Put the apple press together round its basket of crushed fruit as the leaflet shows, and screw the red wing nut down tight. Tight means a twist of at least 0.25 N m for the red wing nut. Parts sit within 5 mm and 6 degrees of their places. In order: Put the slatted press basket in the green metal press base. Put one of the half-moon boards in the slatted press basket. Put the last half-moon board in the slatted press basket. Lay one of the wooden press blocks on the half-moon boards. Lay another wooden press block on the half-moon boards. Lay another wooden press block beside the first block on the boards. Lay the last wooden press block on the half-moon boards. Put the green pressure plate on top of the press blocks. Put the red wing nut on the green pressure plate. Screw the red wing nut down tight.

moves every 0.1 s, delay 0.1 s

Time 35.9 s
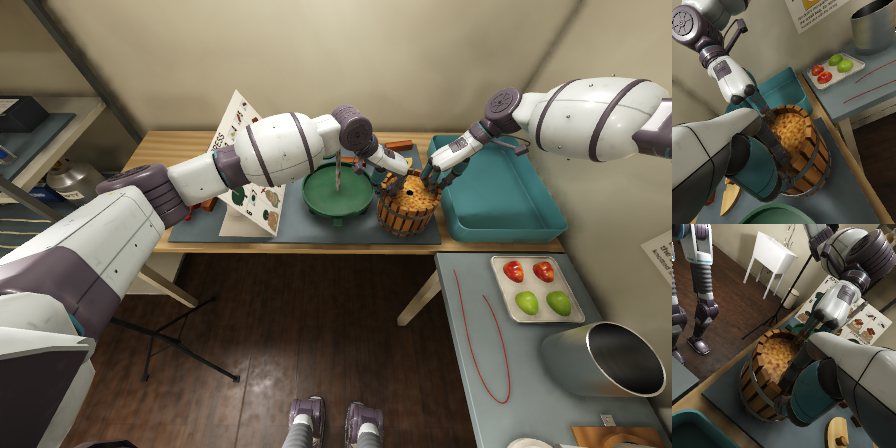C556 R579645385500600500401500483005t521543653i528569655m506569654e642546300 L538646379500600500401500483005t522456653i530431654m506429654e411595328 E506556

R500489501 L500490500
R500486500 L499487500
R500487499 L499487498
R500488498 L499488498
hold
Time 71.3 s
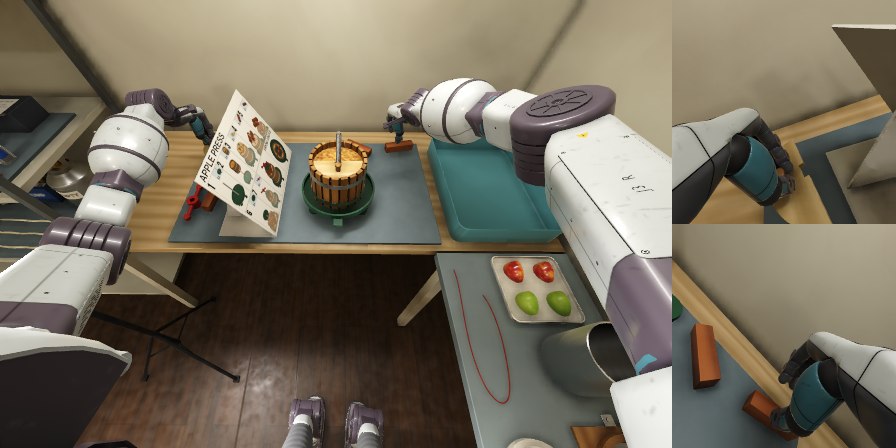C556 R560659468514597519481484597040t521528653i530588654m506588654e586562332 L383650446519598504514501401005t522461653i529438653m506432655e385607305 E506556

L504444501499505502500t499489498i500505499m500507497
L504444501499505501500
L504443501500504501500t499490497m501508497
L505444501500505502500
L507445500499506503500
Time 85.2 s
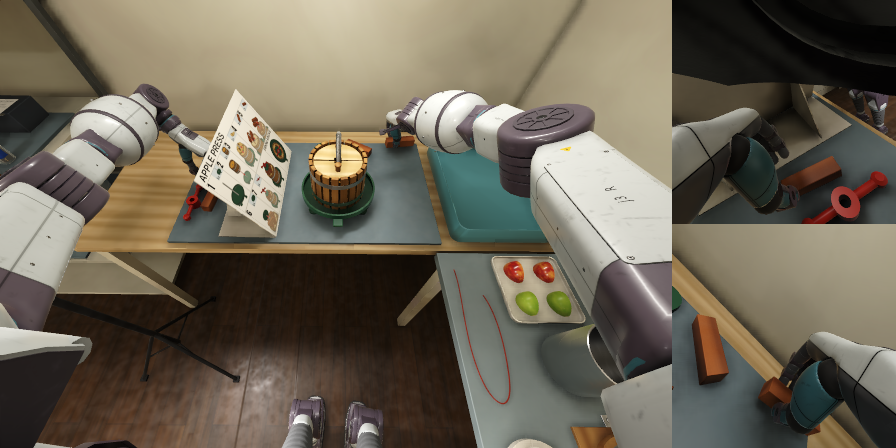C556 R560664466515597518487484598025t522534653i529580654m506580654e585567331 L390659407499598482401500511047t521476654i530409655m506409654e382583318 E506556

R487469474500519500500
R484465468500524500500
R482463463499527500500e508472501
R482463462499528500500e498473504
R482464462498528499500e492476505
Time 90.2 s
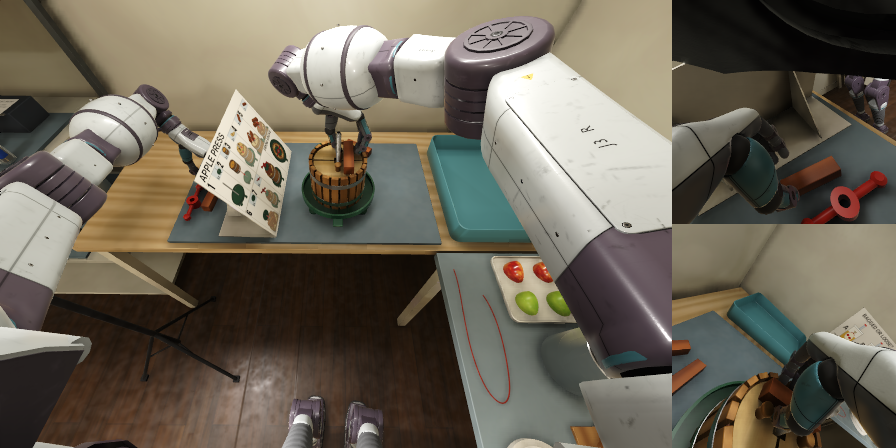C556 R510625405514598482599486500035t521530653i529585655m505586655e553545339 L390659407498599483401500511047t521476654i530409655m506409654e381582318 E506556

R505465508502497501500e505462499
R511468516504493501500e509462497
R520481529508486503500e520472497
R527499539511481504500e531486497
R526516543512478505500e537502498
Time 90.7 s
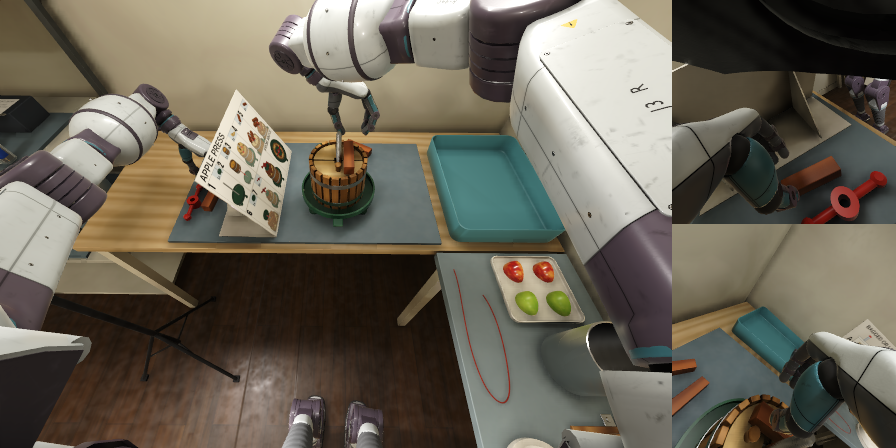C556 R515612413513599490599488510046t521525653i529591655m505591655e558530339 L390659407499599483401500511047t521476654i530409655m506409654e381582319 E506556

R520528542513478507500
R513538539513478508500
R510540538513478509500
R508542536512478509500e527523495
R509545535511479510500e525527495
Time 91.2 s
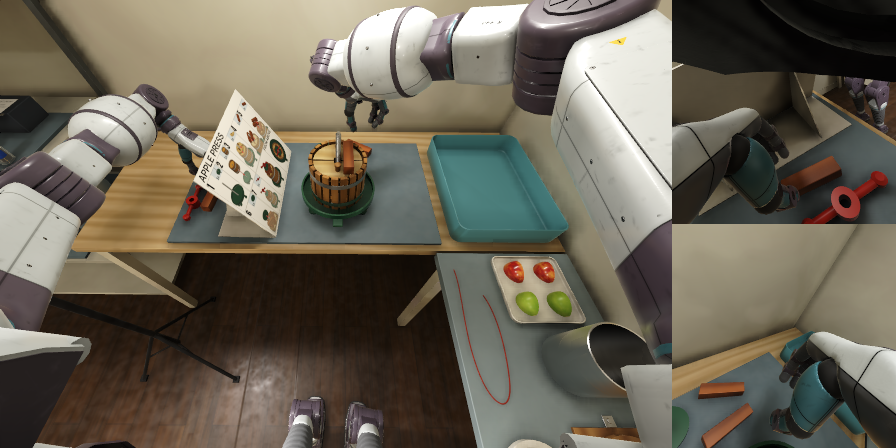C556 R523626435501599513589493545046t521525653i529591655m505592655e574536337 L390658407498599483401500511047t521476654i530409655m506409654e380582318 E506556

R510544536511479511500e524530494
R511545536510479512500e521535493
R510544536509480513500e515539493
R509541535508481513500e506541493
R508534528506485510500e500536495
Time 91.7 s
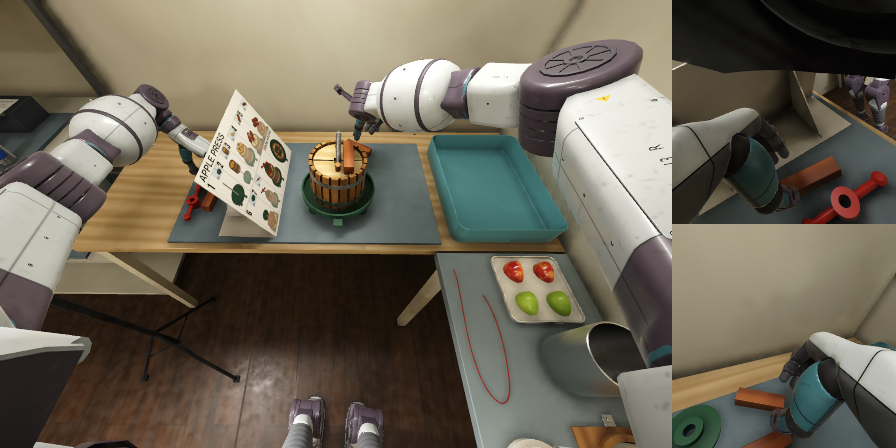C556 R527648454476594524568498574046t521525653i529591655m505592655e582552335 L390659407498599483401500511047t521476654i530409655m506409654e381582318 E506556

R506522520505490507500e497527496
R503512511504495505500e498516497
hold
hold
hold
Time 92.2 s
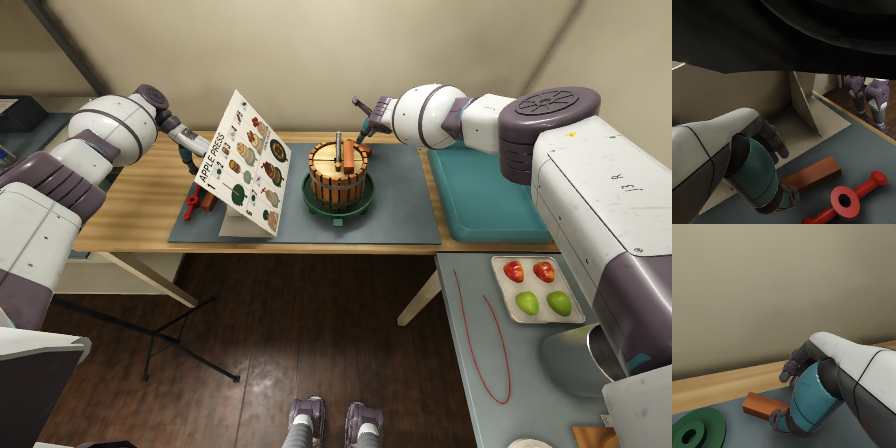C556 R529658464462589524554500584046t521525653i529591655m505592655e581563333 L390659407498599483401500511047t521476654i530409655m506409654e381582318 E506556

hold
hold
R500510500
R500520500
R499527500
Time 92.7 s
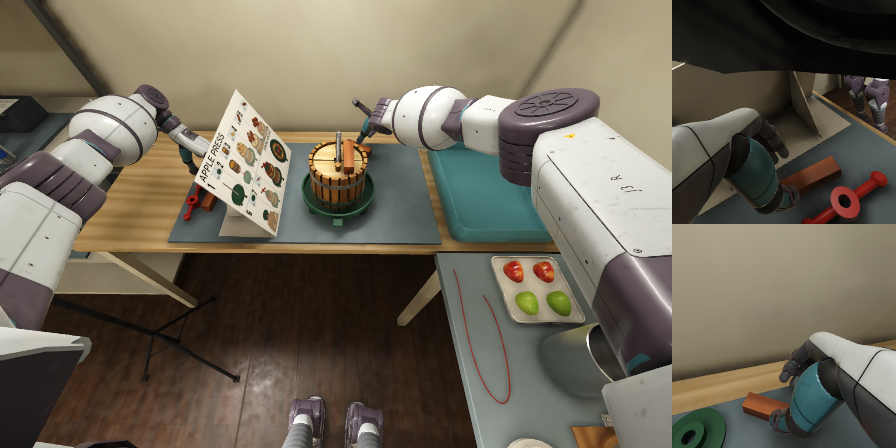C556 R529659464462589525555500584046t521525653i529591655m505592655e581564333 L390659407498599483401500511047t521476654i530409655m506409654e381582318 E506556

R499523502
R500519501
R501516500
R500509500
R499503500
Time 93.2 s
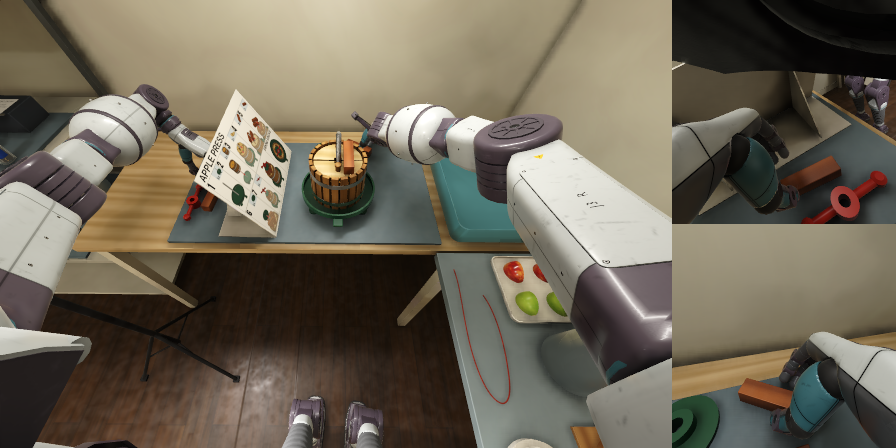C556 R529671464462589524555500584046t521525653i529591655m505592655e575574332 L390659407498599483401500511047t521476654i530409655m506409654e381582318 E506556

hold
R500501500
hold
Rt500503500i501498500m500498500
Rt500507500i501495500m500494500
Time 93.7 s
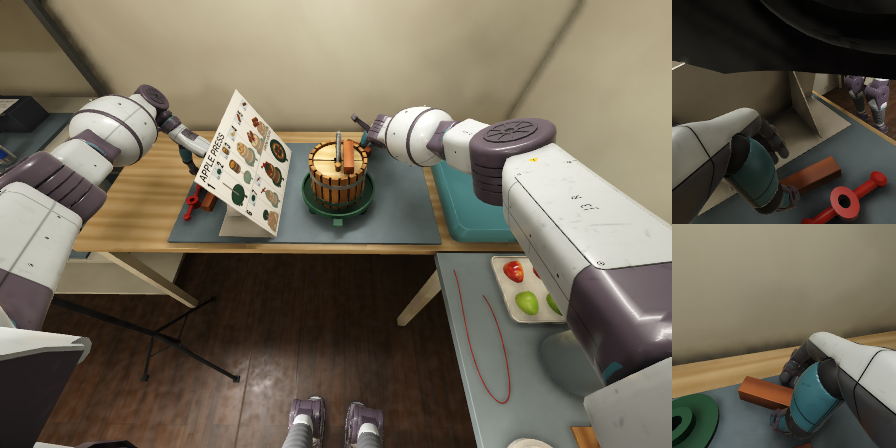C556 R528672464462589525555500584046t521525653i529591655m505592655e574574332 L390659407498599483401500511047t521476654i530409655m506409654e381582318 E506556

Ri500495500
Ri500495500m500494500
Rt500504500i500495500m500494500
Rt500504500i500495500m500494500
Ri500495500m500494500
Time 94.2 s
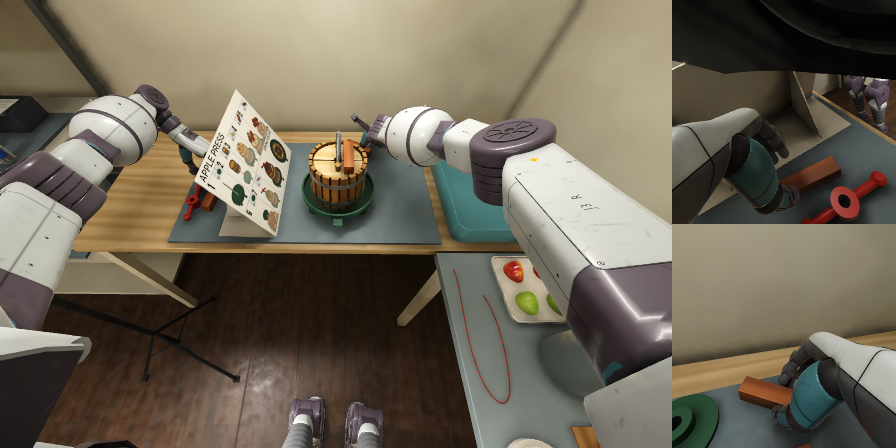C556 R528672464462589525555500584032t521532653i530584655m505584655e574574332 L390659407498599483401500511047t521476654i530409655m506409654e381582318 E506556

Rt500499500i500495500m500499500
Rt500501500i500499500m500498499
Rt501509498i500496498m501497498
Rt502517496i500492497m501495498
Rt502521495i500489497m501493498
R500497500t502519495m500493498
R500487499i499489497e507487503
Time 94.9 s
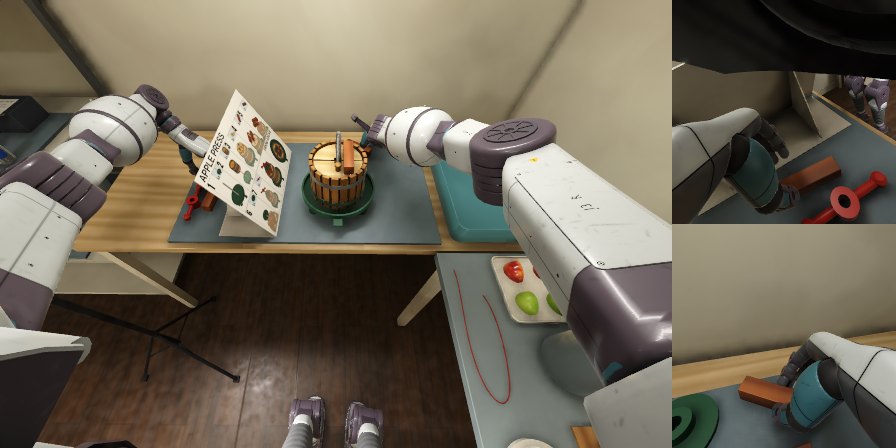C556 R528672464462589525555500584025t522535653i530580654m506580655e574574332 L390659407498599483401500511047t521476654i530409655m506409654e381582318 E506556

R499474499500497500500m500492497e516477503
R497460496500489500500i499488496e527468502
R495455491500482500500e533466500
R495456489500479500500e531467498
R493460489499478500500e525475497
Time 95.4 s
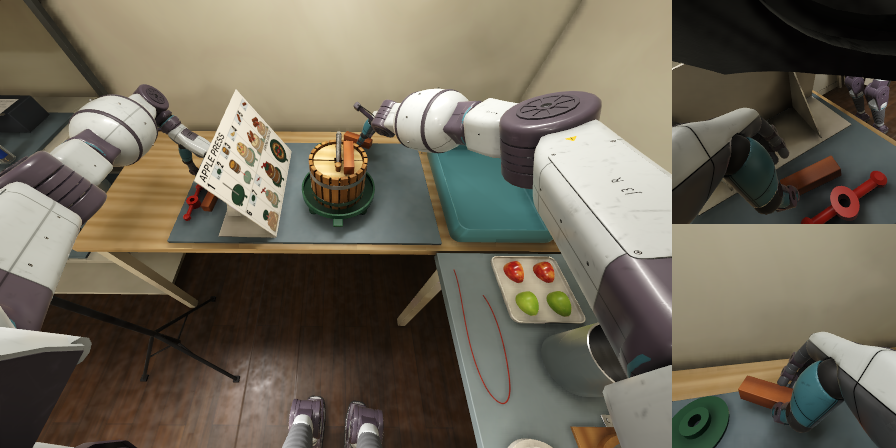C556 R527658462459589520543499590024t522535653i530580654m506580655e584563333 L390659407499599483401500511047t521476654i530409655m506409654e381582318 E506556

R493465490499477500500e522485496
R492465491499477501500
R492464491500478501500
R491462489500477501500e516514492
R491461488500475501500
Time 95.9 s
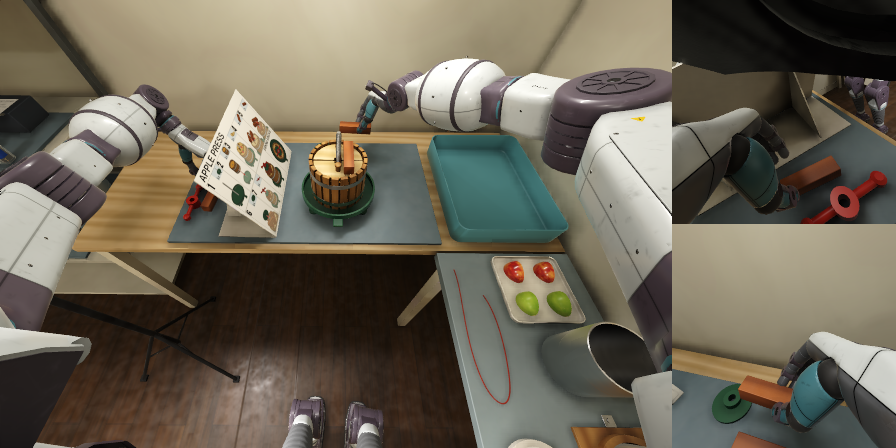C556 R523639456456590503506500600024t522535653i529580654m506580655e595555330 L390659407498599483401500511047t521476654i530409655m506409654e381582318 E506556

R490463486499473501500
R486464484499472501500
R483468481499472501500
R482472478499472501500
R481476475499472501500
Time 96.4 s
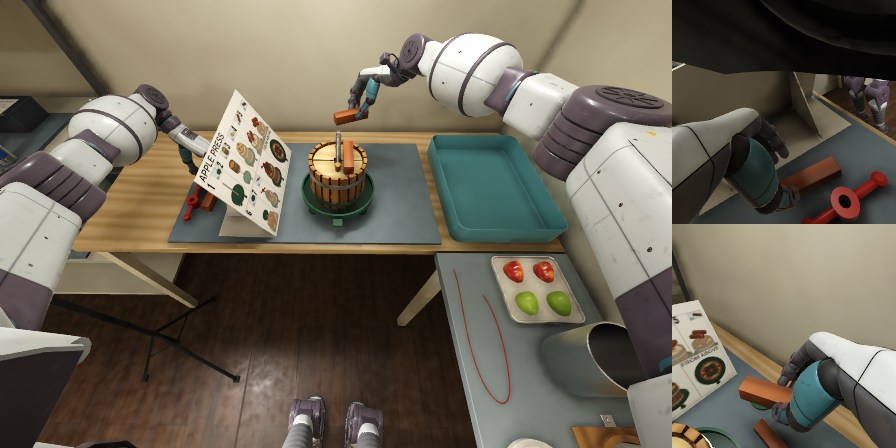C556 R517620447460590482460500592024t522535653i529580654m506580655e595560330 L390659407498599483401500511047t521476654i530409655m506409654e381582318 E506556

R479480473499471501500e477496508
R476486469499471501500e475496509
R474489468499471501500e474497508
R473494465498472500500t500518495i500489497m500493498e473499507
R471498462498472500500e473500507
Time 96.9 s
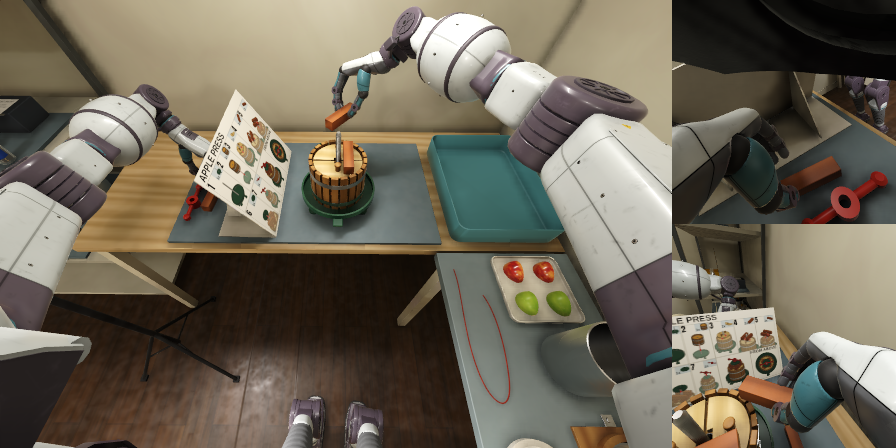C556 R507611432473590465421499561024t522535653i529580654m506580655e586558333 L390659407498599483401500511047t521476654i530409655m506409654e381582318 E506556

R471499461499472500500
R471500461499471500500
R473501462499472500500
R476501465498475500500
R490505476498483500500
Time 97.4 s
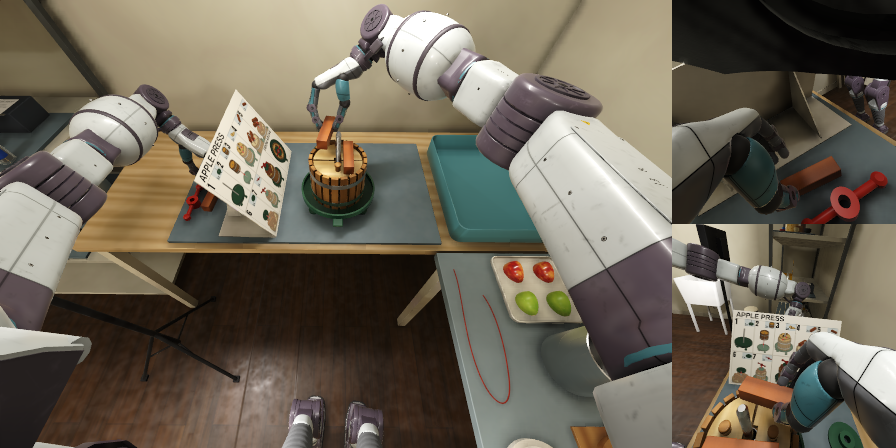C556 R494611411493590456401500516024t521535653i530580654m505580655e574559336 L390659407498599483401500511047t521476654i530409655m506409654e381582318 E506556

R506510489499492500500e498502500
R513509497e505501499
R508503500e502500500
Re499501501
hold
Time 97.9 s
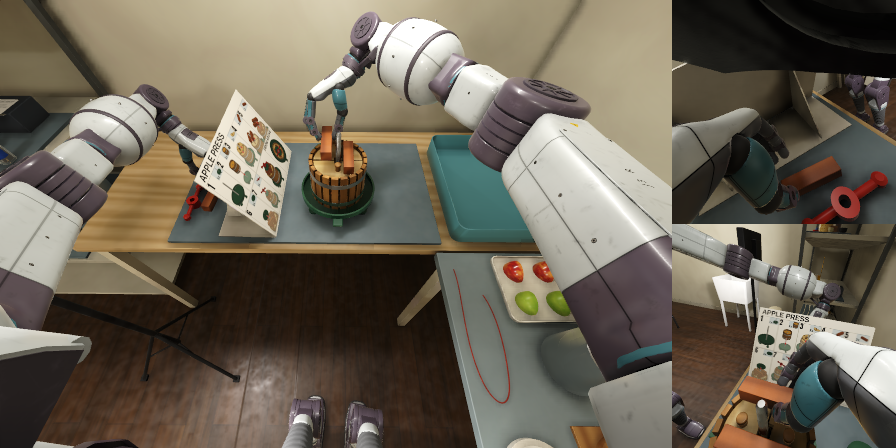C556 R494614405500589455400500500024t521535653i530580654m505580655e572560336 L390659407498599483401500511047t521476654i530409655m506409654e381582318 E506556

hold
R500499500
R501503499499500500500
R502512497
R502518496498500501500
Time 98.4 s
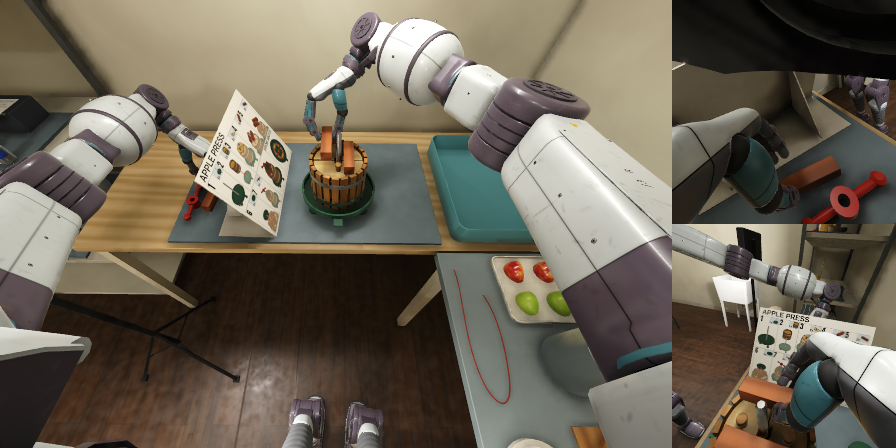C556 R494614405500589455400500500024t521535653i530580654m505580655e572561336 L390659407499599483401500511047t521476654i530409655m506409654e381582318 E506556

R502520497
R501518498
R499516499
R499514500
R500509500
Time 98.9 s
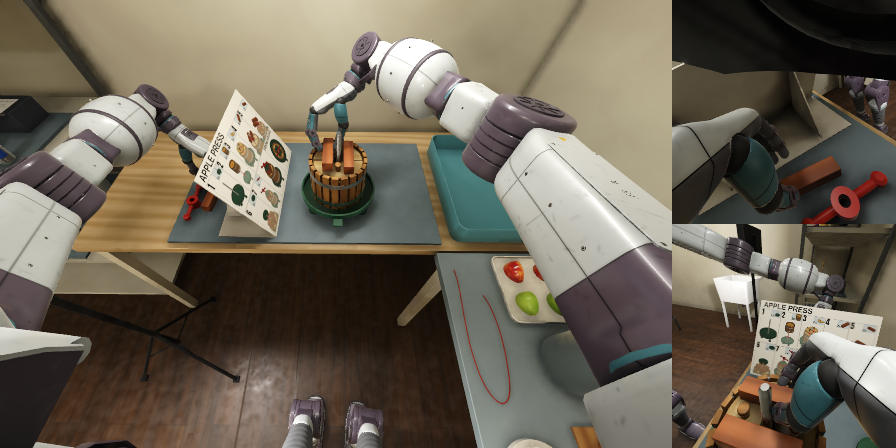C556 R495623404499588453400499500024t521535653i530580654m505580655e571566334 L390659407498599483401500511047t521476654i530409655m506409654e381582318 E506556

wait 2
Rt501516495i500490497m501493497
Rt500507498i500495499m500497499
Rt500499500i499500500m499500500
Ri500501500m500501500
Ri500501500m500501500
Rt500499500i500501500m500501500
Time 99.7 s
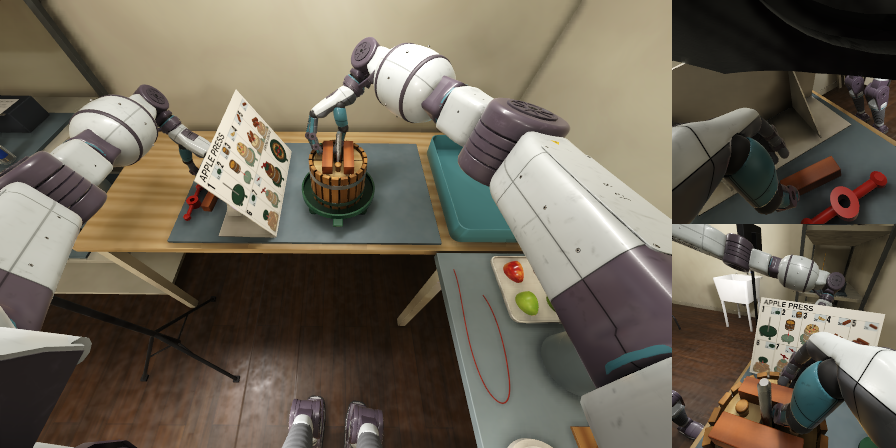C556 R495625404499588453400499500027t521533653i529581655m505581655e570567335 L390659407498599483401500511047t521476654i530409655m506409654e381582318 E506556

Rt500498500i500502500m500502500
Rm500502500
Rt500498500
Rt501498500
Rt501498500
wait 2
R500487500t501496501i500502500m500503500e506491501
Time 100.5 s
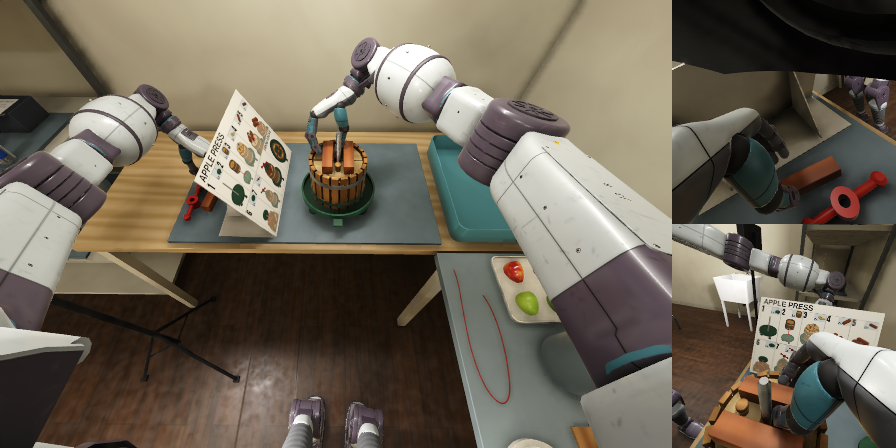C556 R495625404499588453400499500032t520531653i530583655m505584655e570567334 L390659407498599483401500511047t521476654i530409655m506409654e381582318 E506556

R501474501500502500500t502492501i500506500m500507500e511485502
R508465510501508500500t502490500i500507500m500507499
R517468520500515500500t501495500
R526481529500522500500t500499500
R528495533500526501500t500502500i500501500
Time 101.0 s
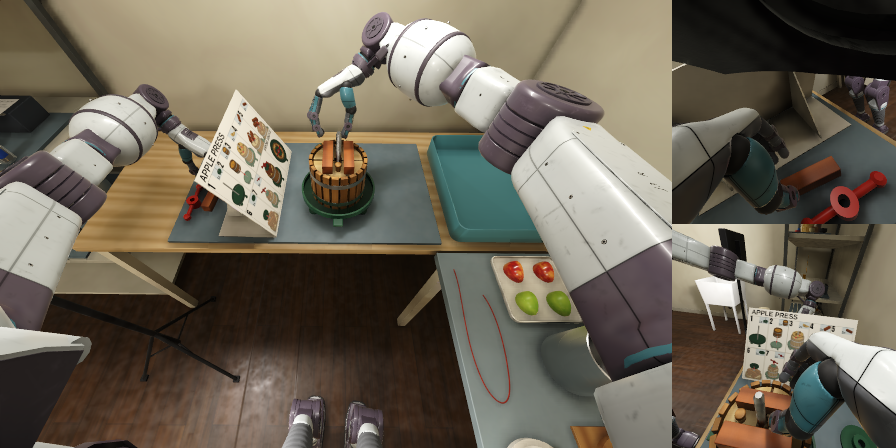C556 R499612410493588454401500515048t522522653i530590655m505591654e577561335 L390659407499599483401500511047t521476654i530409655m506409654e381582318 E506556

R528506533501528501500e534502491
R526512530501529500500
R523519526501529500500
R519528522501529500500
R517536518501528500500
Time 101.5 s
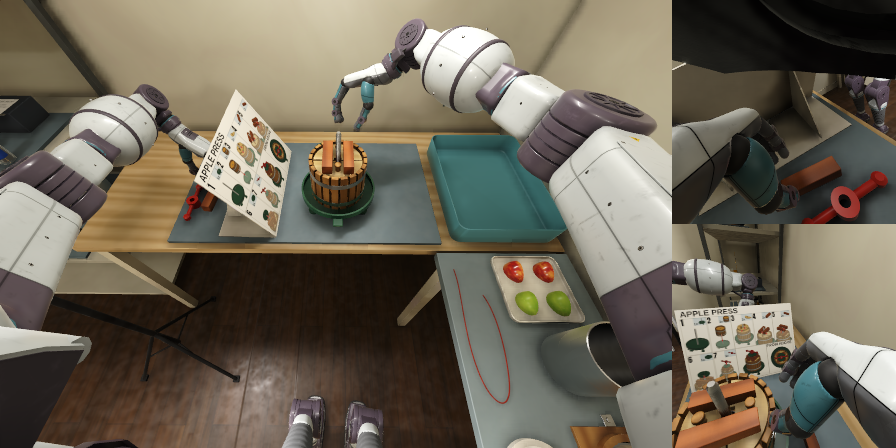C556 R511617426472588463421500561047t522524653i530591655m505591654e592562331 L390659407498599483401500511047t521476654i530409655m506409654e381582318 E506556

R515539517501528500500e529512485
R515543516501528500500e525509487
R514543515502528500500e520507489
R513542514502529500500
R512540514501528499500
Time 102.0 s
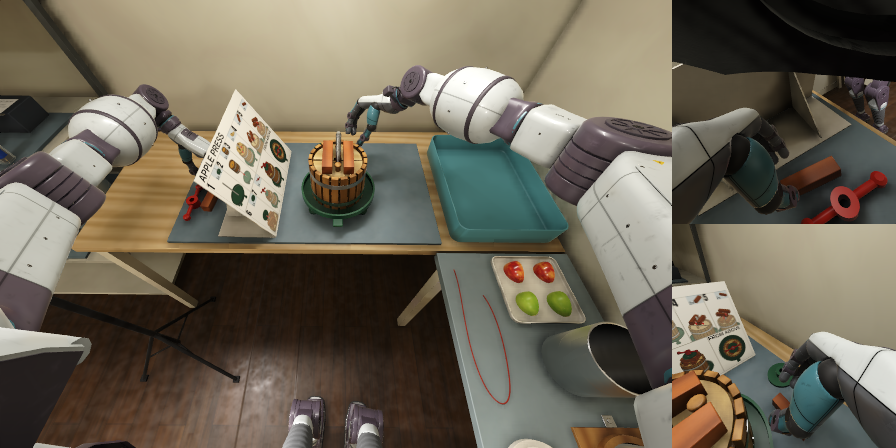C556 R518638435458589481460501591047t522524653i530591655m505591654e604568324 L390659407498599483401500511047t521476654i530409655m506409654e380582318 E506556

R512540513501526499500
R511537513501524499500
R508530510501520500500e495501502
R506523508501515500500e494507501
R503515504501510499500
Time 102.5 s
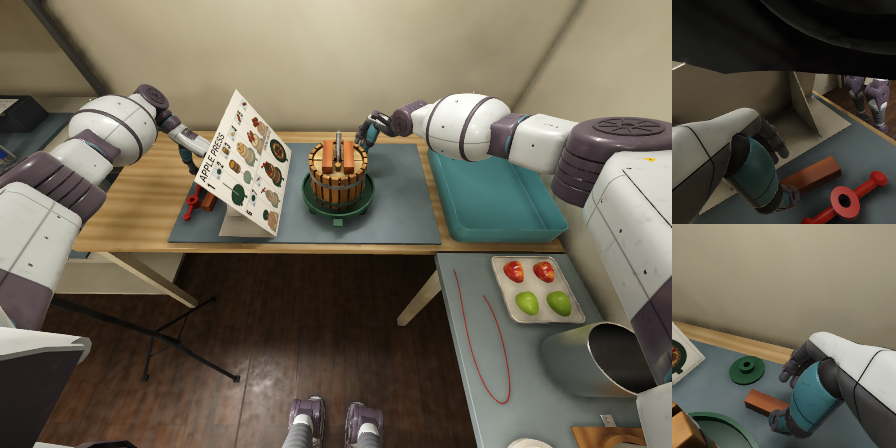C556 R524655443454589500501501600047t522524653i530591655m505591654e605567324 L390659407498599483401500511047t521476654i530409655m506409654e381582318 E506556

R501506502
hold
hold
hold
hold
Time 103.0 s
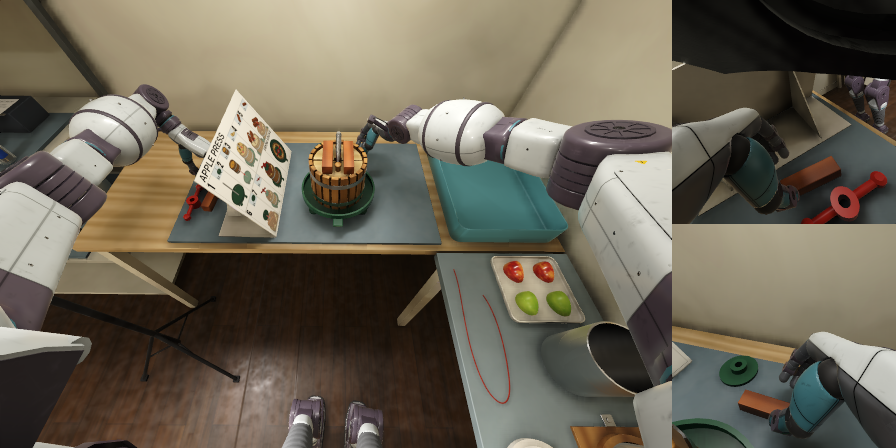C556 R525658444455589503507500600047t522524653i530591655m505591654e603569324 L390659407498599483401500511047t521476654i530409655m506409654e381582318 E506556

R501511502
R502522503500499500500
R501529503
R502525503
R500521501
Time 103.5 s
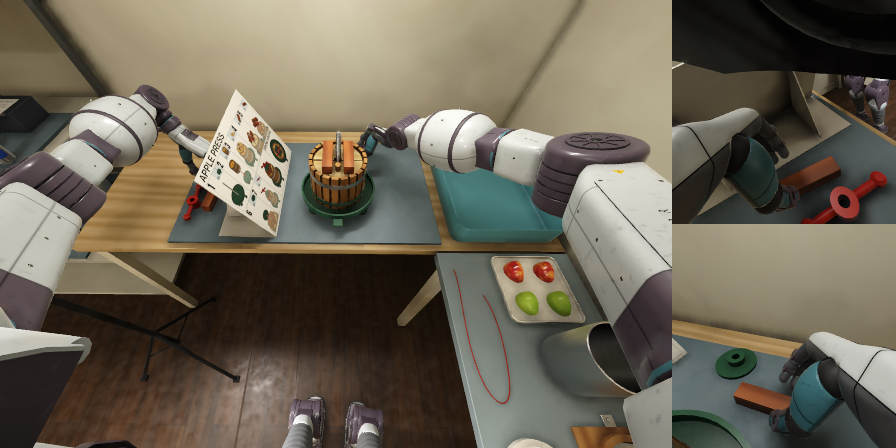C556 R525667445455589502506500600047t522524653i530591655m505591654e600574324 L390659407498599483401500511047t521476654i530409655m506409654e381582318 E506556

R501517500
R500510500
hold
hold
hold
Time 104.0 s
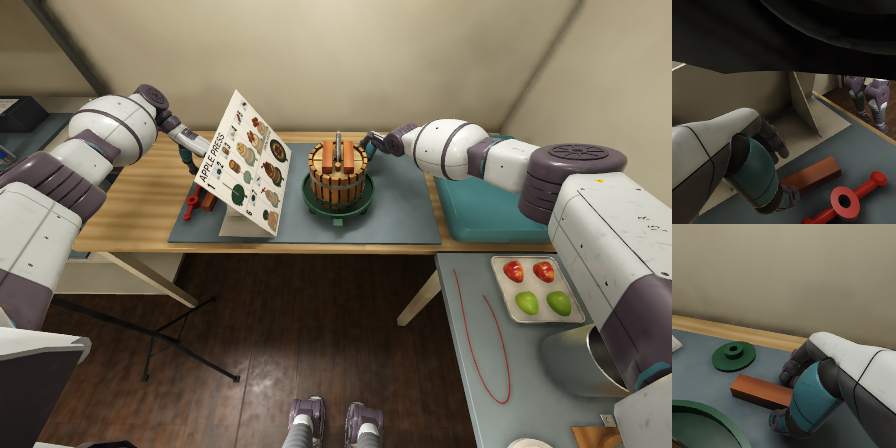C556 R525672445455589503506500600047t522524653i530591655m505591654e597579324 L390659407498599483401500511047t521476654i530409655m506409654e381582318 E506556

Rt499504500i500496500m501497500
Rt499505500i500495500m501496500
Rt500505500i500495500m500496500
Rt500505500i500495500m500496500
Rt500504500i500495500m500496500
Rt500504500i500495500m500496500
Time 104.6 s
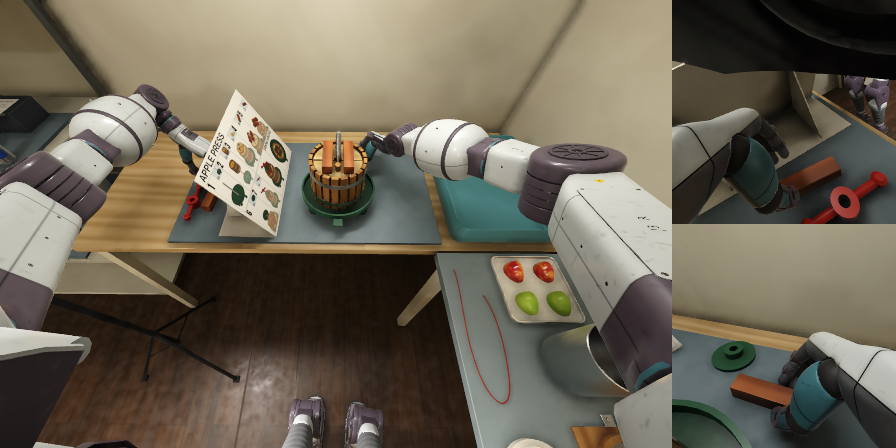C556 R525672445455589503506500600036t521529653i530585655m506587654e597579324 L390659407498599483401500511047t521476654i530409655m506409654e381582318 E506556

Rt500505500i500495500m500496500
Rt500500499i500495500m500496500
Rt500499500i500499500m500496501
Rm500496501
Rm500495500
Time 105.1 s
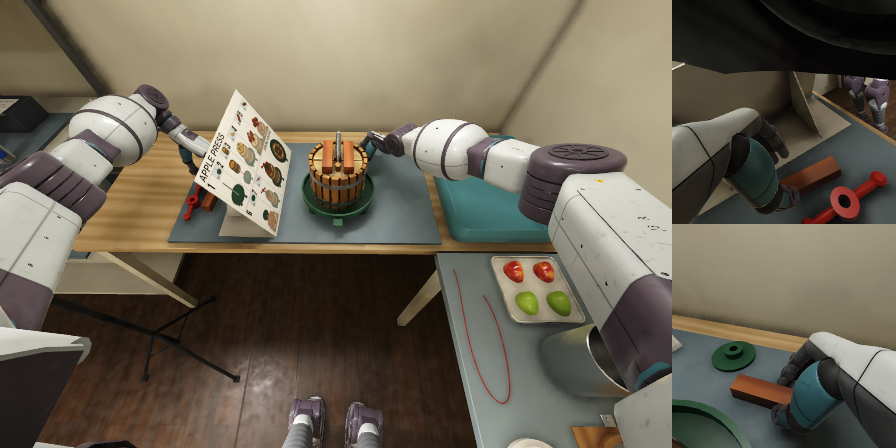C556 R525672445455589503506500600028t521531653i530580655m506581654e597579324 L390659407498599483401500511047t521476654i530409655m506409654e381582318 E506556

Rt500504499i500496499m500499499
Rt501512497i500492498m500497498
Rt501519496i500488497m500496498
R500493500t502520495i500488496m500494497e503492502
R500481500i500487496e509484502
R500465498m500493497e516476501
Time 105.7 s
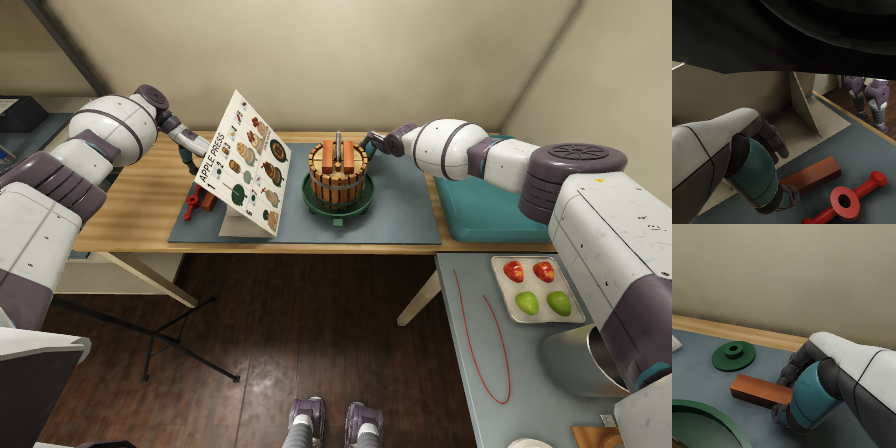C556 R525672445455589503506500600025t521533653i530578655m506579654e597578324 L390659407498599483401500511047t521476654i530409655m506409654e381582318 E506556

R499453493m500493498e523470498
R498446489499499500500e526467497
R497445486e526467495
R497446486e524469494
R496444487500499500500e522468494
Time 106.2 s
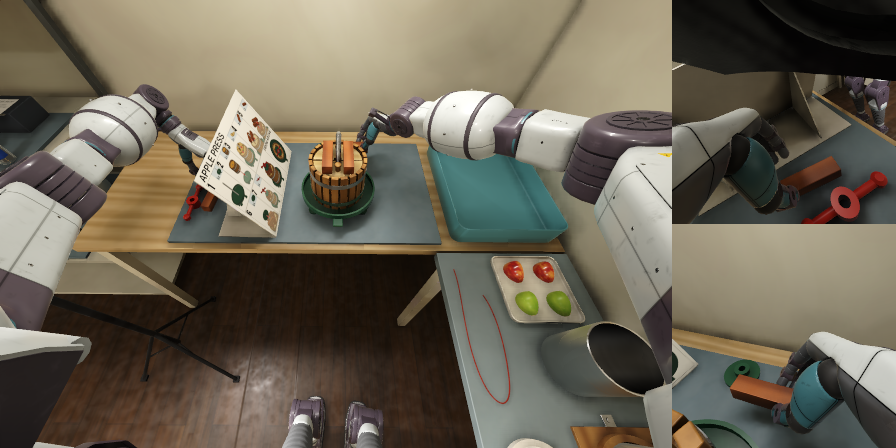C556 R524649441455589503506500600024t521533653i530578654m505579654e608563323 L390659407499599483401500511047t521476654i530409655m506409654e381582318 E506556

R497444486499498500500e520469494
R497446485e518470493
R496444485e516470493
R496444484e515470492
R495448479499498500500e515472490
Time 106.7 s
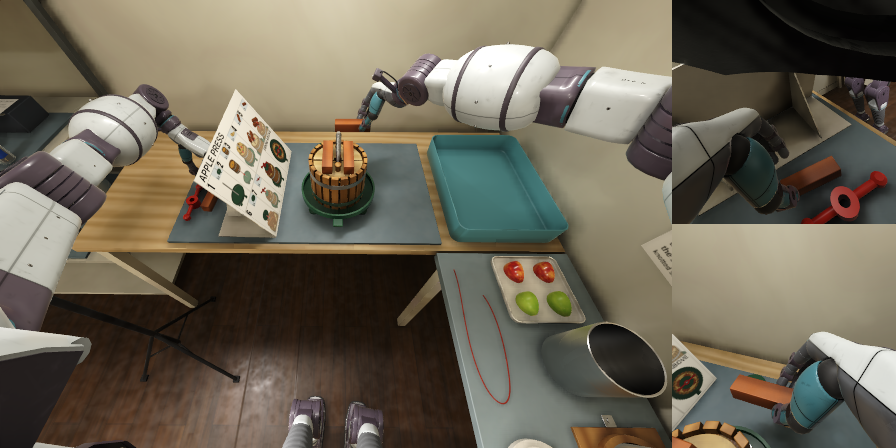C556 R523620434455589502504500600024t521533653i530578654m505578654e619547320 L390659407499599483401500511047t521476654i530409655m506409654e381582318 E506556

R493452473e517474488
R491459464e519477486
R489471455499498501500e521483484
R488481449e521488483
R487490446e519493483
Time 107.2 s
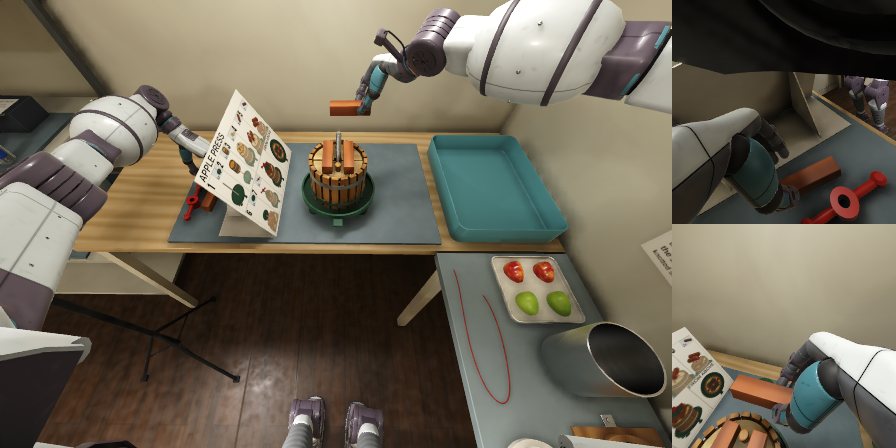C556 R519598417455589502503500600024t521533653i530578654m505578654e628535313 L390659407499598483401500511047t521476654i530409655m506409654e381582318 E506556

R487497444499499500500e517498485
R487500444499498500500e516501486
R489511454e511507490
R492527472e504515496
R496535492e498518502
